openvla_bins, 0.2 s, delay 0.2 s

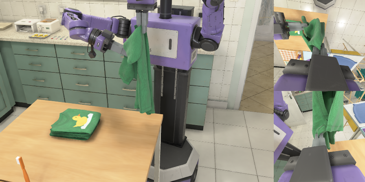R -42 -159 1023, 91 41 3, -19 49 -85, 3. L 20 -225 922, 2 86 50, 95 14 -27, 7. Base. Camera 1504, -2 -87 -49

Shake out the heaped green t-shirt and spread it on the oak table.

121 124 125 130 120 143 1 129 129 128 128 104 114 0 128 128 128
